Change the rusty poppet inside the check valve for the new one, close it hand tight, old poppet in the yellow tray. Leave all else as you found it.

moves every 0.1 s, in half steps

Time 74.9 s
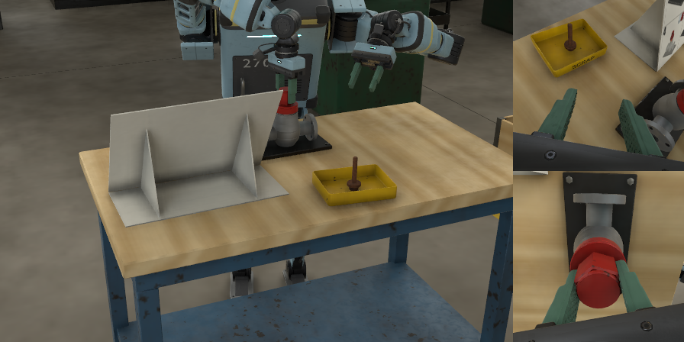C525 R520663723500600500442500582041e453585752 L570651712460566436416500554050e649645790

hold
R501502502500500500519
hold
hold
hold
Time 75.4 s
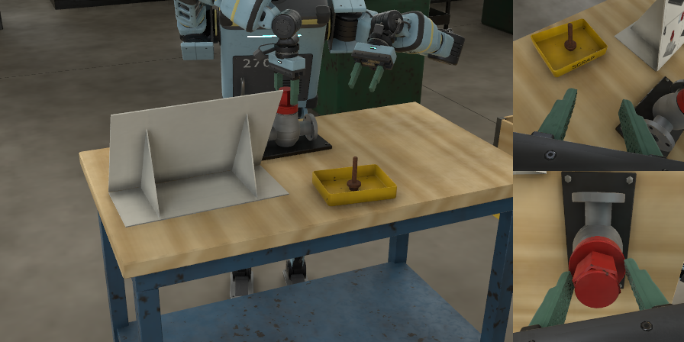C525 R520664723500600500442500582060e453585752 L570651712460566436416500554050e649645790

R501500498500476500500e491520487
R501498498500436500500
R498500499500408500500
R498500499498400499500
R500500500500400500500
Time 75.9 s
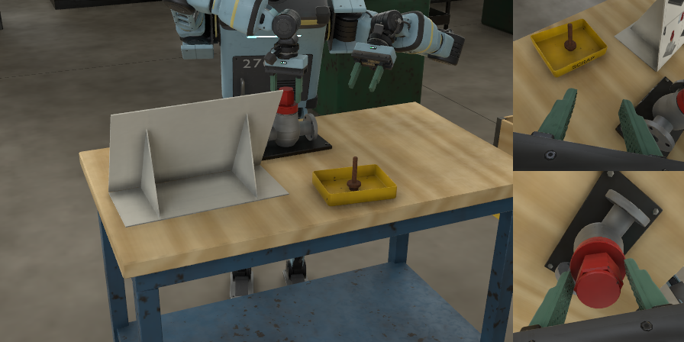C525 R520664723500600500403500526060e449592748 L570651712460566436416500554050e649645790

R500500500500400500500
R500500500500400500500
R500500500500400500500
R500500500500400500500
R500500500500400500500
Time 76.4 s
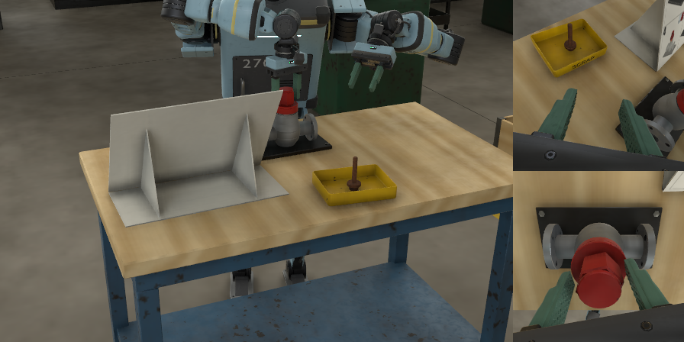C525 R520664723499600500423499436060e447600744 L570651712460566436416500554050e649645790

R500500500500400500500e496518493
R501500498500400500500
R500500500500398500500
R500500500500398500500
R500502500500400500500e497514495
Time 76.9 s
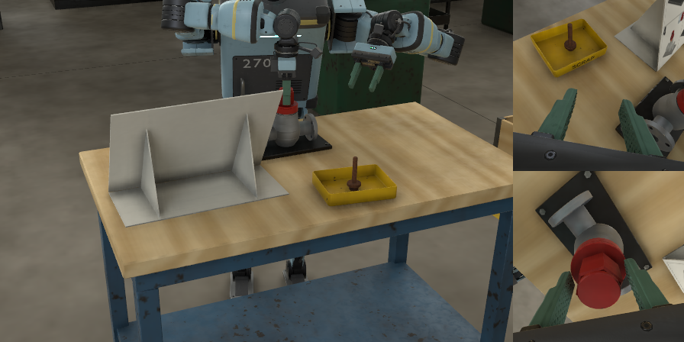C525 R521664723499600500508500400060e446605742 L570651712460566436416500554050e649645790

R500500500500400500500
R500500500500400500500
R500500500500400500500
R500502500500400500500e499510498
R500500500500400500500e496500501
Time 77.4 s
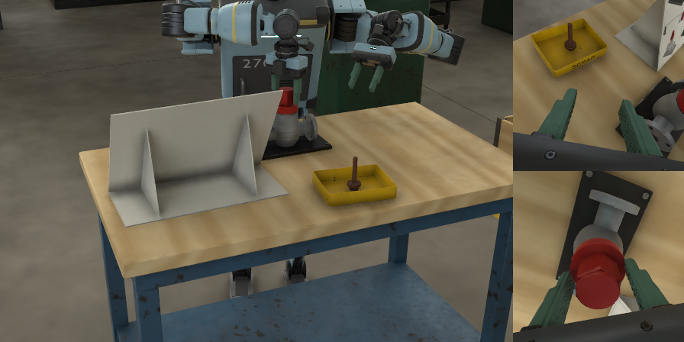C525 R521664723499600500585500448060e446609741 L570651712460566436416500554050e649645790

R500500500500398500500
R500500500500398500500
R498502499500422500500
R500500500500464500500
hold
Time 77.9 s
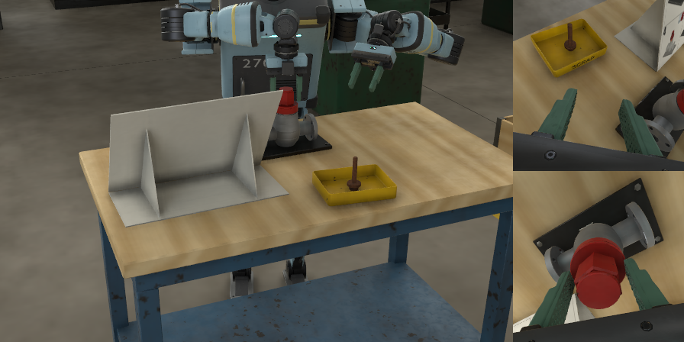C525 R521664723500600500600500510060e445612740 L570651712460566436416500554050e649645790

hold
R500500500500500500460
R500500500500500500460
R500500500500500500460
R500500500500500500460
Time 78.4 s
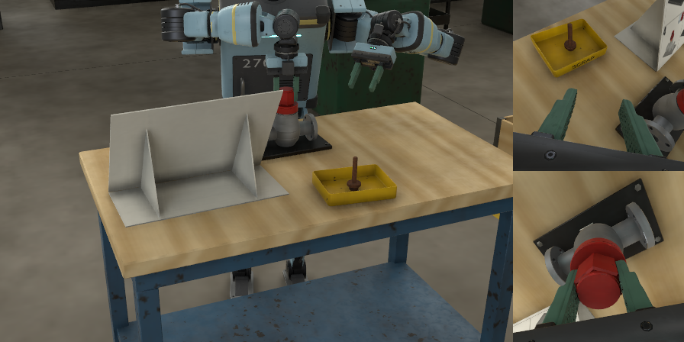C525 R520664723500600500600501510041e445612740 L570651712460566436416500554050e649645790

R500500500500500500490
R500500500500500500490
R500500500500524500490e501490502
R500500500500564500500
R500500500500592500500
R500500500500602500500
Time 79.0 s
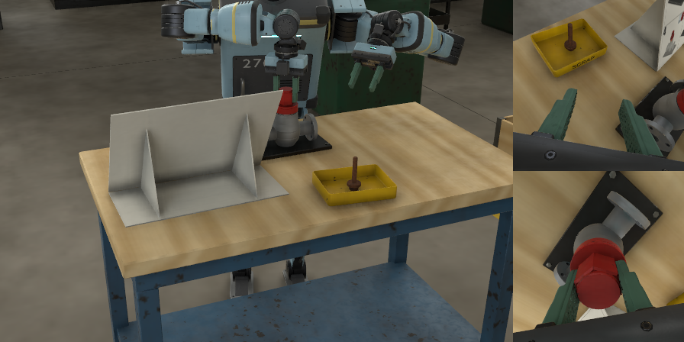C525 R520664723499600500592500460041e445610741 L570651712460566436416500554050e649645790

R500500500500604500500e502478507
R500500500500602500500
R500500500500602500500
R500500500500602500500
R500500500500602500500e504478507
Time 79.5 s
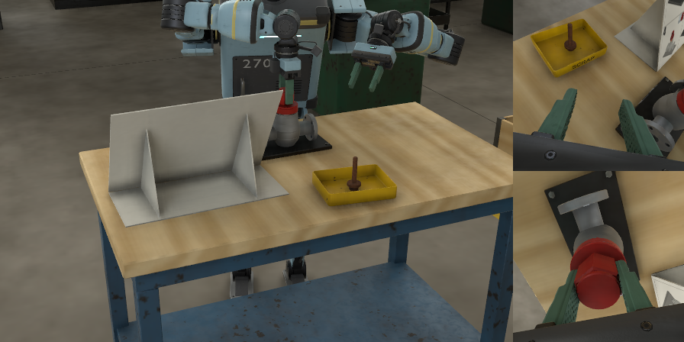C525 R520664723499600500519500402041e446605742 L570651712460566436416500554050e649645790

R500500500500604500500
R500500500500604500500
R502500501500602500500
R501500502500602500500e506476510
R501500502500602500500
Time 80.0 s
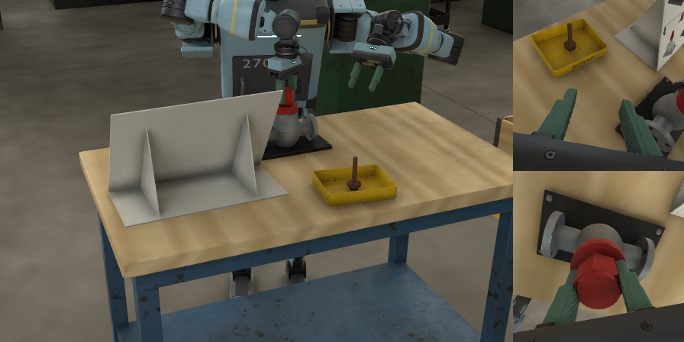C525 R520664723499600500429499429041e447599745 L570651712460566436416500554050e649645790

R501500502500602500500
R501500502500602500500e509474513
R501500502500602500500
R501500502500604500500
R501500502500580500500
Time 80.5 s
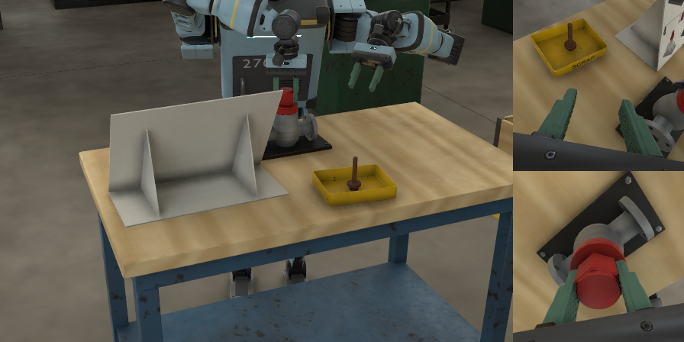C525 R520664723499600500401500515041e449593748 L570651712460566436416500554050e649645790

R501500502500540500500
R502500501500516500460
R501500502500508500490
R501500502500508500490
R501500502500508500490
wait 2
R501500502500508500528
